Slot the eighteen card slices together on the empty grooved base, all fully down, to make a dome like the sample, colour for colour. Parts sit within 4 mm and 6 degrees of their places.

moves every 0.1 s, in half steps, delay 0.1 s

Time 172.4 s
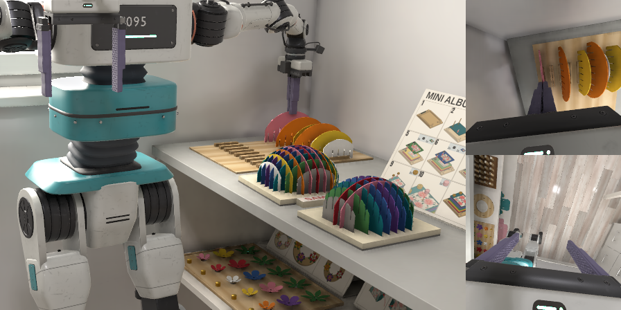C514 R437563607500600500417500444128e367516588 L556618861500600501548500412002e533536791

L493444504499498501500e504484493
L494418503e510482490
L499408496e518478484
L502414476e542484469
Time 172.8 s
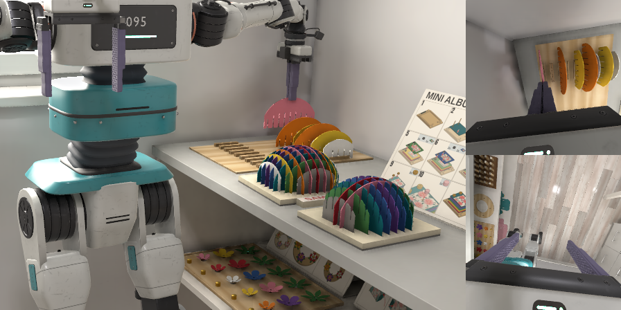C514 R437563607500600500417500444128e367516588 L554604862500600500549500413002e534533790

L509428454e564502448
L515448428
L514468410
L515484399
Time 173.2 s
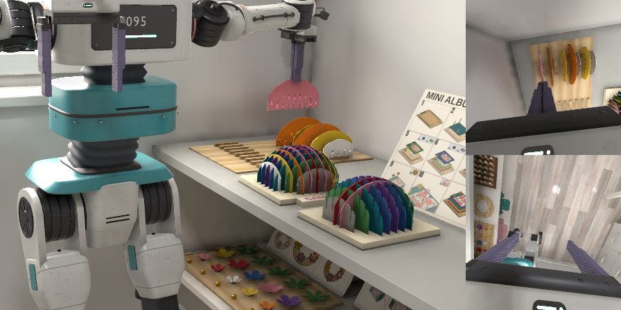C514 R437563607500600500417500444128e367516588 L556590850500600501549501413002e547534778

L515494396
L513500397e533564428
L513502400497498500500e535528420
L515500399e537502408
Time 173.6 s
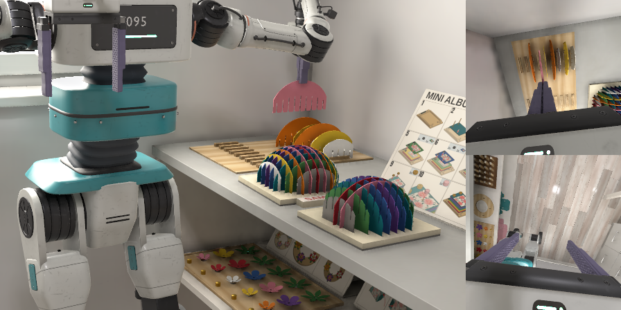C514 R437563607500600500417500444128e367516588 L559589828500600502549501413002e558551761

L515498396e531496405
L513498394e524494403
L515498393e519486397
L515498393496498501500e512476393
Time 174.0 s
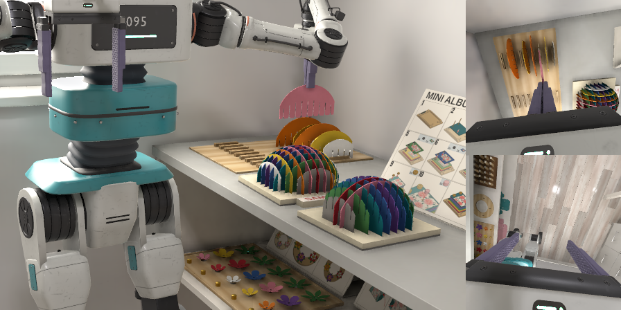C514 R437563607500600500417500444128e367516588 L563588805501600501549501413002e565552739

L513498394e504466387
L513498394e494452380
L513498394e484440381
L513498394e470438380
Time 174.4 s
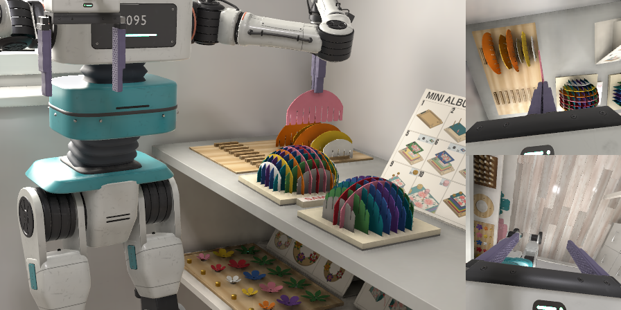C514 R437563607500600500417500444128e367515588 L566587782501600501550500413002e566544713

L515496396e460446393
L516494397499498501500e454474401
L516496397
L516498397
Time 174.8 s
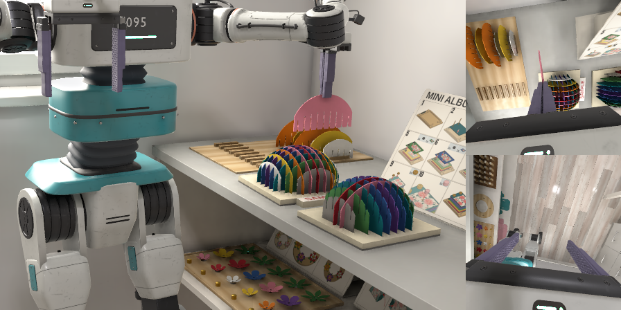C514 R437563607500600500417500444128e367516588 L570586758501600500551500414002e557534689

L516500397
L516500397
L516500397
L516500397
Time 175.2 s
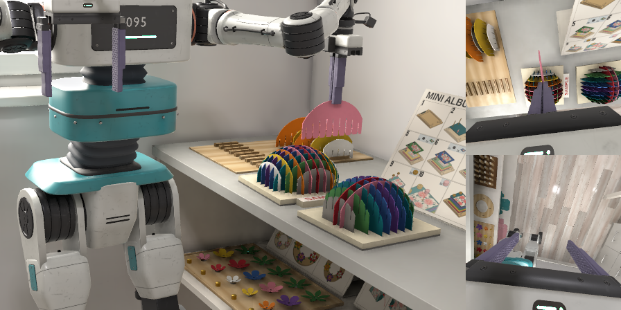C514 R437563607500600500417500444128e367516588 L573586735500600500551500414002e544538671

L516500397
L516500397499498499500
L516500397
L518500396
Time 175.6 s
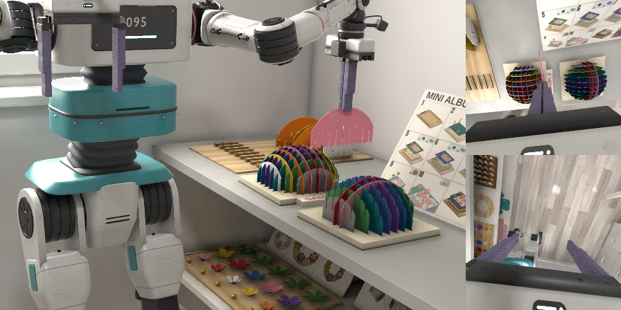C514 R437563607500600500417500444128e367516588 L576587712500600501552500414002e529540660

L519500397
L517500399
L516500397
L515500399
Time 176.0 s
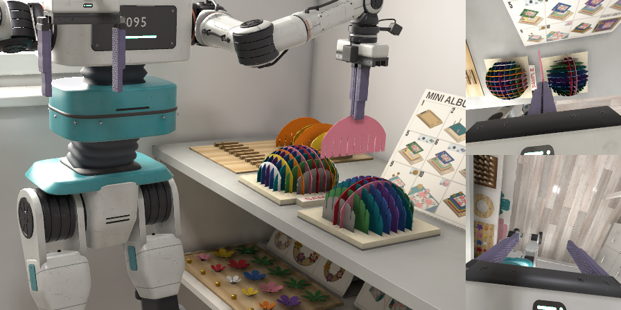C514 R437563607500600500417500444128e367516588 L580587689500600501552500414002e518542654

L516500403e485512495
L512502423e493514498
L509502448e497512500
L504500472e501514501
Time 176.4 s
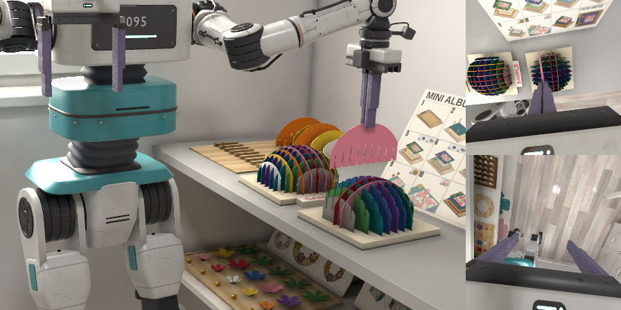C514 R437563607500600500417500444128e367516588 L582587670500600501552501414002e513543653

L502500490
hold
L501500501
hold
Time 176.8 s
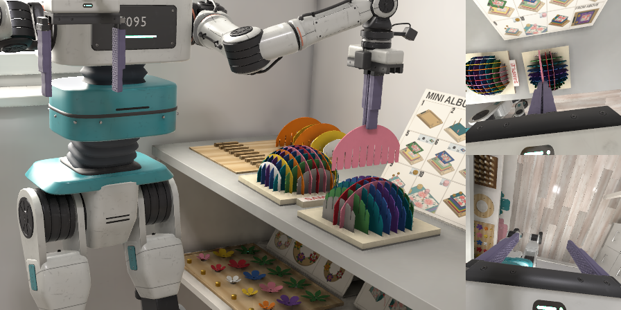C514 R437563607500600500417500444128e367516588 L583587668500600500552500414002e513545653

hold
hold
L501500501
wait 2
L497520497e496522501
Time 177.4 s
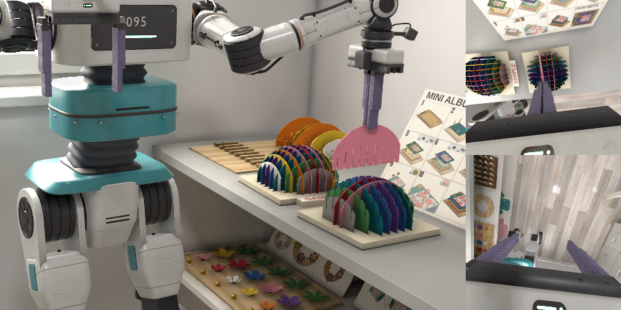C514 R437563607500600500417500444128e367516588 L583587668500600500552500414002e514545653

L496540496e497548506
L497552497e496552507
L499556499e497548508
L500556500e497550511
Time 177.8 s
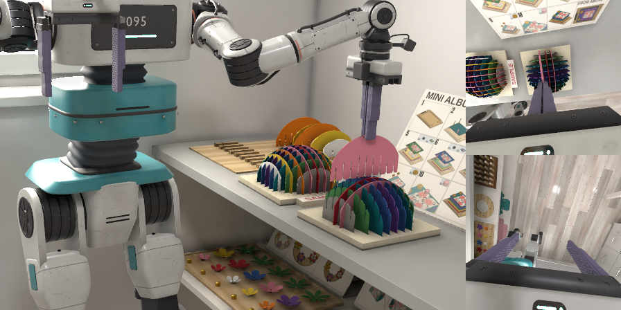C514 R437563607500600500417500444128e367516588 L582595667500600500552500414002e513553654

L500554500e495548513
L500552500e497546514
L500546500e497542514
L500536500e500530511
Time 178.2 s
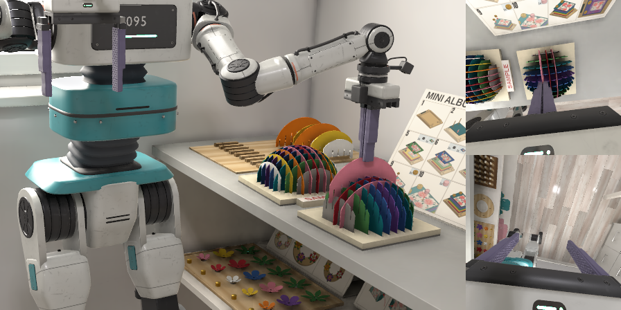C514 R437563607500600500417500444128e367516588 L582607667500600500552500414002e512564657

L500526500e497516506
L500514500
hold
hold
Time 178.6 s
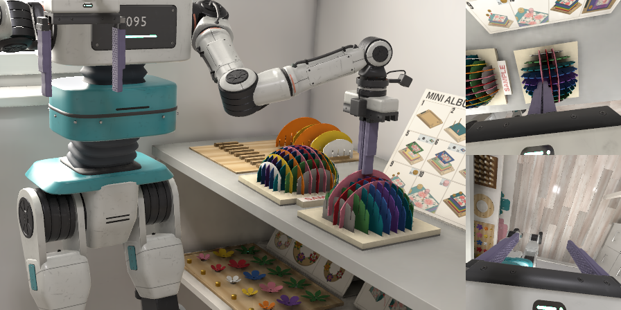C514 R437563607500600500417500444128e367516588 L582613667500600500552500414002e511568658

hold
L500500500500502500510
L500500500500502500508
hold
hold
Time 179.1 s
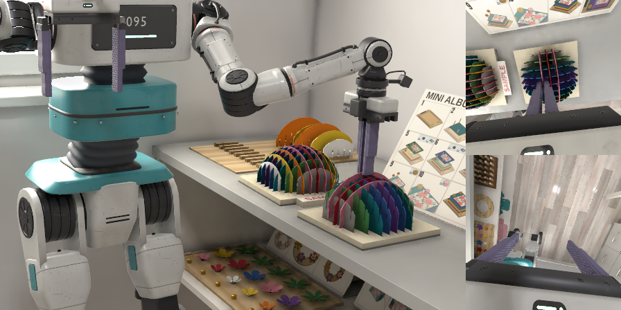C514 R437563607500600500417500444128e367516588 L582613667500600500551500414011e511568658

hold
hold
hold
hold
L500478503
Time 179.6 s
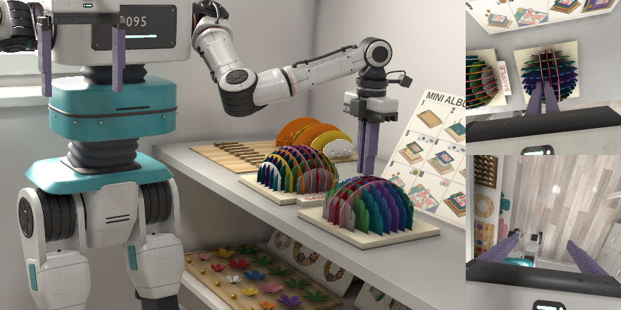C514 R437563607500600500417500444128e367516588 L582613667500600500551500414009e511568658

L500458511500500500511
L499466542e513480496
L495484573e513470493
L493496595e514462492
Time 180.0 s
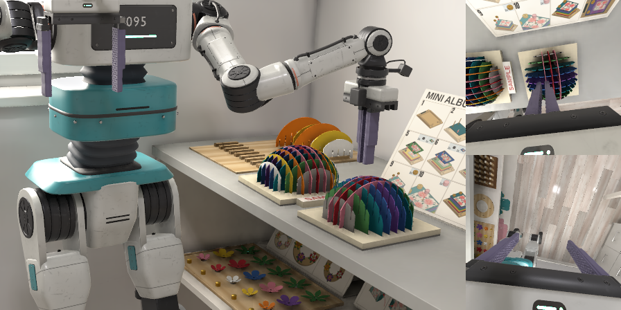C514 R437563607500600500417500444128e367516588 L582607671501600500551500414009e513566658

L492500606e521456494
L492500609501500501500e535460503
L492500609e544462508
L494502610e551454513
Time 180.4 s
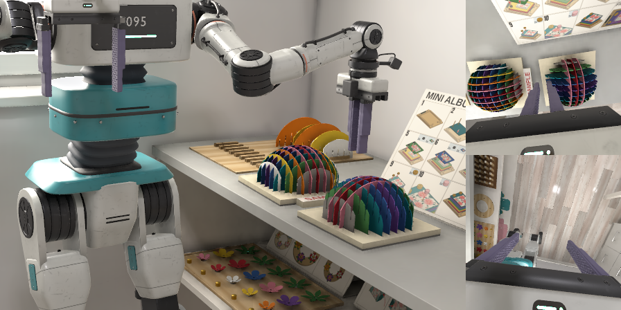C514 R437563607500600500417500444128e367516588 L581606694500600499551499414020e518557657

L494500610e557468523
L494500610e564474533
L492500609e567476542
L492500609503502500500e568486552
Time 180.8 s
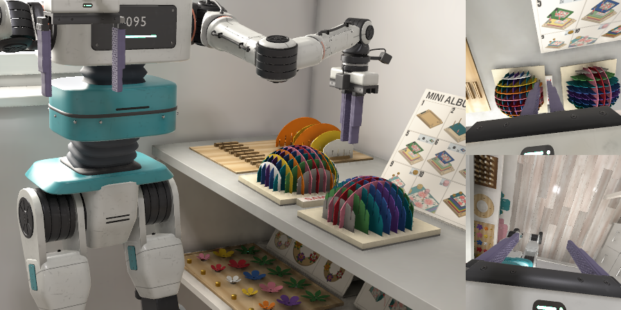C514 R437563607500600500417500444128e367516588 L580606718500600499551499414020e531549662

L492500609e567496560
L492502609
L495502609
L495502609
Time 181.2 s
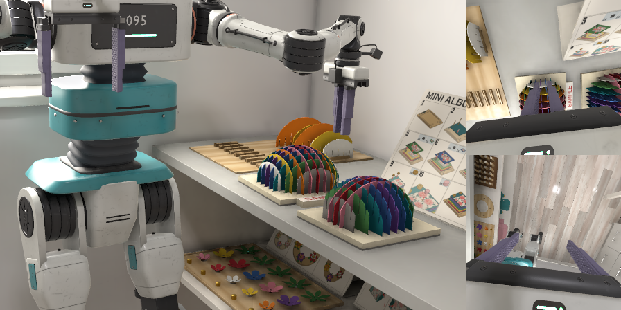C514 R437563607500600500417500444128e367516588 L578606742500600499550499413020e547547675

L494502607
L494504607
L494508607
L494510607
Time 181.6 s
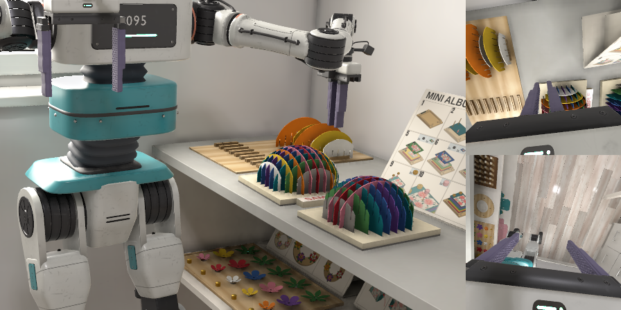C514 R437563607500600500417500444128e367516588 L577607767500600499550500413020e560547694

L494510607500502500500
L494512607
L494514607
L494516607
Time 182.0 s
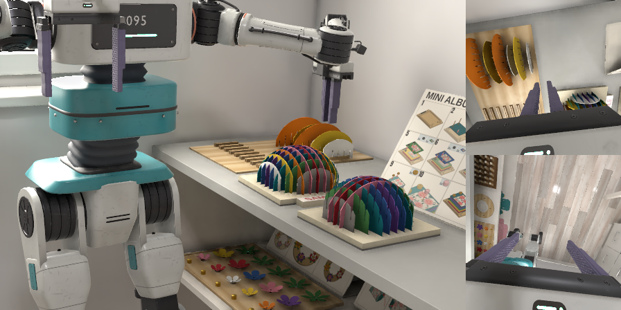C514 R437563607500600500417500444128e367516588 L576609791499600499549499413020e566547718

L494516607
L494516605
L495514597
L496510578504500499500
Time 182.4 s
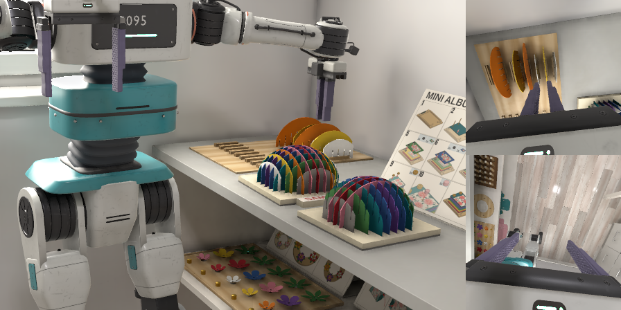C514 R437563607500600500417500444128e367516588 L574613815499600498549499413020e565546741

L498508551
L501504524
L501500507
L501500501
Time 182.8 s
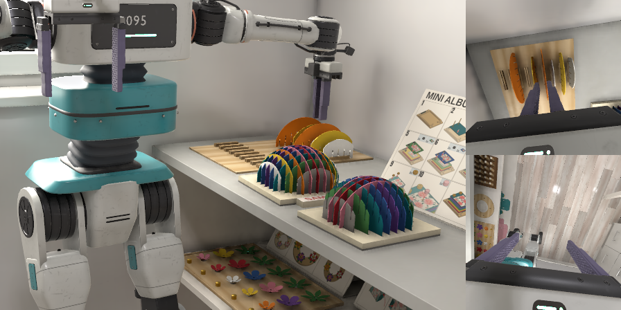C514 R437563607500600500417500444128e367516588 L574615827500600500549500413020e562544753

hold
L500502500
L504514499500502500500
L507526496
